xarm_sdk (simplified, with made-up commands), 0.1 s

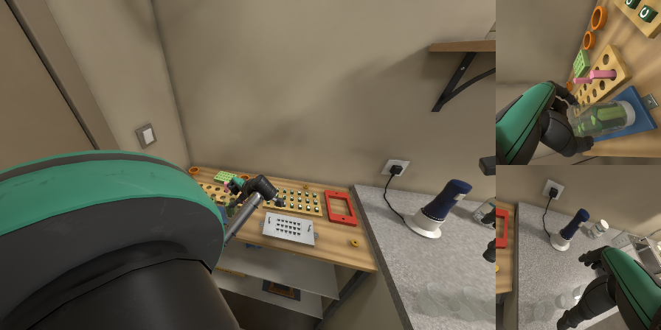R 562 -93 300, 0 0 -100, 100 0 0, 96, tips 15 -12 123, 21 106 124, 4 106 125, -13 107 122, -28 104 102. L 302 478 119, -51 41 -76, -63 -78 0, 35, tips 15 -13 124, 16 -80 125, 6 -45 62, -10 -43 56, -22 -42 51. Base. Head 51 34. Camera 59 69 612, 52 64 -57, 78 -63 -1
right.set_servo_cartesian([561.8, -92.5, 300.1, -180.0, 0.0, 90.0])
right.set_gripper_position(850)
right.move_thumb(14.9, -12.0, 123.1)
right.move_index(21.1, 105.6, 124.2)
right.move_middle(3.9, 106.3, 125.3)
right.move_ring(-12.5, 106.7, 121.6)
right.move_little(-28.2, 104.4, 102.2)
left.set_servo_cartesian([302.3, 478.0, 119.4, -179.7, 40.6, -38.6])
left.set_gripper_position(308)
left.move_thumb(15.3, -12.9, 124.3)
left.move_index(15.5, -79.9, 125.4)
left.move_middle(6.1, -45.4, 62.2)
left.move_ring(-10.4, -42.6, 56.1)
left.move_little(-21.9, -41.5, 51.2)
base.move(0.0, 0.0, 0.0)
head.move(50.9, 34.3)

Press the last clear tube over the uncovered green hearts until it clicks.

left.set_servo_cartesian([301.7, 479.8, 116.9, -180.4, 39.6, -39.1])
left.set_gripper_position(172)
left.move_thumb(17.0, -43.0, 118.3)
left.move_index(18.1, -51.1, 118.5)
left.move_ring(-10.2, -42.5, 56.1)
left.move_little(-21.3, -40.8, 51.4)
head.move(50.8, 34.4)
